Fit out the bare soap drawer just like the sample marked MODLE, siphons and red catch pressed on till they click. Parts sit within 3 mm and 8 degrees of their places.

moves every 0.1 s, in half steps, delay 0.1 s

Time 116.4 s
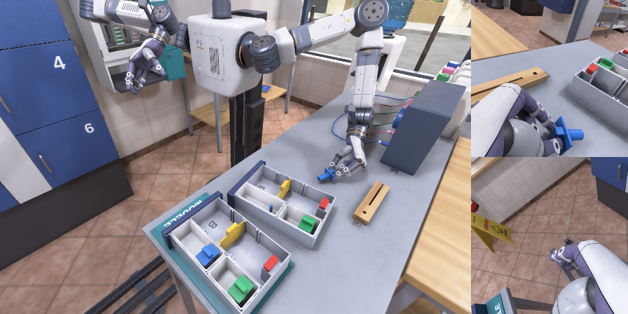C538 R433561424528556422407536493096t515488623i521606624m504606625r487607622l472604602e373522501 L581624389428565475467500594001t515466624i516444626m507456569r490460561l479460555e608524465

L475422484504510485500m500500497r500499497l500500498e443394443
L464426475506516478500e438402454
L456438471508520474500t502488496m500500497l500499498e443420470
L454452469507522472500e449438478
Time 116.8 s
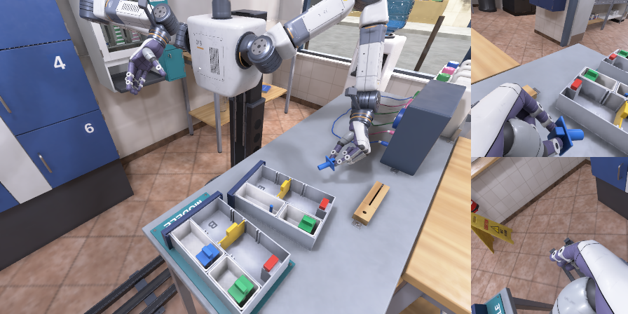C538 R433561424528556422407536493096t515488623i521606624m504606625r487607622l472604602e373522501 L577609386434573482474500597001t515466624i516444626m507456565r490459558l479460553e597504455

L454464469506522471500m500499498r500499499
L458474471502520473500
L468484481501514482500
L474492489503512488500r499499499l500499500e500498507
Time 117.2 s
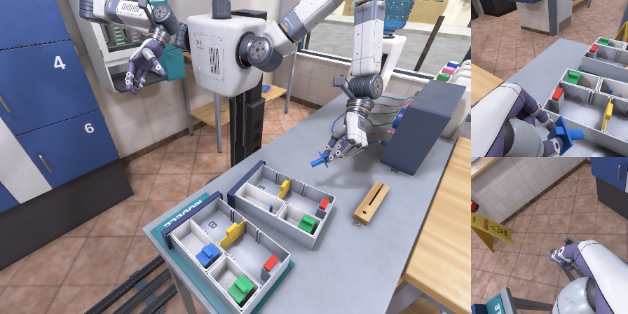C538 R433561424528556422407536493096t515488623i521606624m504606625r487607622l472604602e373522501 L568601380449586495489500599001t515465624i516443626m507455563r490458557l478459551e587493450

L475496494504512489500e527522532
L479492486499510486500e538534544
L474488475496512478500e514514512
L463488467497518472500
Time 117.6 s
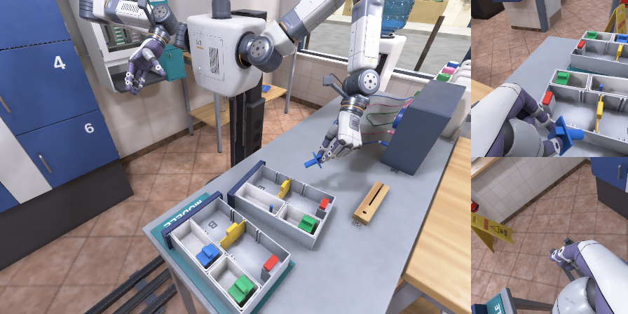C538 R433561424528556422407536493096t515488623i521606624m504606625r487607622l472604602e373522501 L563600378457590501498498600001t515465624i516443626m507455563r490458556l478458551e590496455

L450494467497522470500
L447498469497522470500
L450498473496522471500
L454498475496522471500
